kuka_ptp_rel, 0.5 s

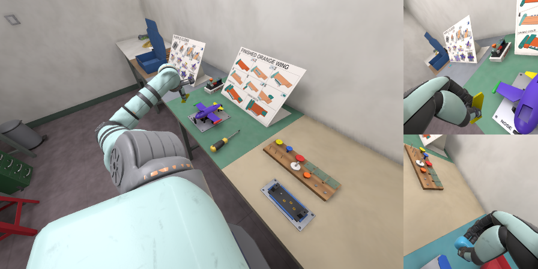R joints 51 66 -44 121 80 -76 56, 473 -186 961, 0 0 -100, 87 50 0, 13, tips 13 26 104, 18 51 105, 3 52 105. L joints -33 55 53 106 71 -94 89, 223 705 967, 18 -2 -98, -17 -98 -1, 0, tips 13 -33 103, 18 -42 105, 4 -43 104. Torso joints 260. Base. Head 66 46. Camera 80 72 1386, 21 64 -74, 91 -41 -10

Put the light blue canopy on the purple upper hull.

R: PTP_REL {A1 -0.22, A2 0.15, A3 0.13, A4 -0.17, A5 0.07, A6 0.36, A7 -0.43}
R: GRIP(0.1)
L: PTP_REL {A1 -0.09, A2 0.06, A3 0.02, A4 0.39, A5 0.05, A6 -0.30, A7 0.42}
SET_base({forward 0.8, left -4.7, turn_left 0.06})
